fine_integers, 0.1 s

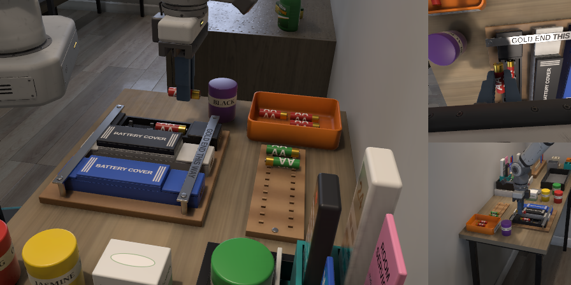R 401 -324 89, -1 0 -100, -33 -94 0, 13. Camera 350 -929 376, 14 83 -53, 99 -15 2
40080,-32430,8937,30960,-5260,-104,1288

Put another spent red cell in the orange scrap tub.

45852,-32678,8916,30991,-5261,-38,0
